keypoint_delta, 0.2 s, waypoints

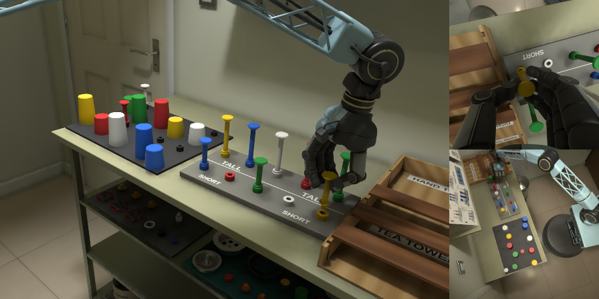R 256 412 714, -8 99 10, -60 -13 79, 10, tips 0 -16 175, 30 12 176, 0 18 178, -30 11 176. Camera 540, 3 44 90, 100 -6 0

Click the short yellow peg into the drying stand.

R503507501492499508504502492t500505499i500500500m500491497r500499500
